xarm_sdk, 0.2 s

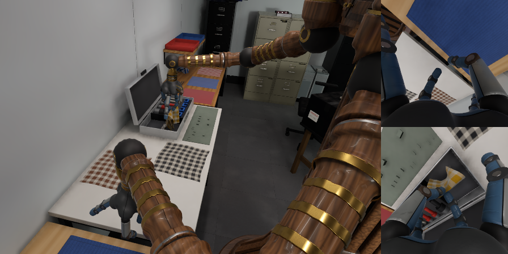R 694 -512 988, 0 0 -100, 100 -1 0, 0, tips 0 -10 179, 116 0 177, 1 9 178, -116 0 177. L 583 284 984, 0 1 -100, 1 100 1, 30, tips 0 25 179, 146 0 158, 0 -25 179, -146 0 158. Base. Camera 363 699 1640, 14 -84 -53, -98 -20 6
right.set_servo_cartesian([693.7, -512.5, 988.5, -179.9, 0.1, 89.7])
right.set_gripper_position(0)
right.move_thumb(0.0, -9.7, 178.5)
right.move_index(115.7, 0.0, 176.5)
right.move_middle(1.3, 9.4, 178.4)
right.move_ring(-115.7, 0.1, 177.0)
left.set_servo_cartesian([583.5, 283.8, 984.5, 179.4, 0.2, 179.5])
left.set_gripper_position(130)
left.move_thumb(0.0, 24.7, 179.0)
left.move_index(145.9, 0.0, 157.8)
left.move_middle(0.1, -24.7, 179.2)
left.move_ring(-145.8, 0.0, 157.8)
base.move(0.0, 0.0, 0.0)

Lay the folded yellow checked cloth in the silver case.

right.set_servo_cartesian([693.2, -512.0, 986.3, -179.9, 0.1, 89.7])
right.move_thumb(0.0, 9.6, 166.3)
right.move_index(115.6, 0.0, 176.5)
right.move_middle(-0.4, -18.8, 158.6)
right.move_ring(-116.0, 0.1, 176.9)
left.set_servo_cartesian([583.5, 283.6, 984.5, 179.5, 0.2, 179.5])
left.set_gripper_position(129)
left.move_thumb(0.0, 25.5, 178.9)
left.move_index(146.2, 0.0, 157.5)
left.move_middle(0.1, -25.4, 179.3)
left.move_ring(-145.7, 0.0, 157.8)
base.move(0.0, -0.2, 0.0)
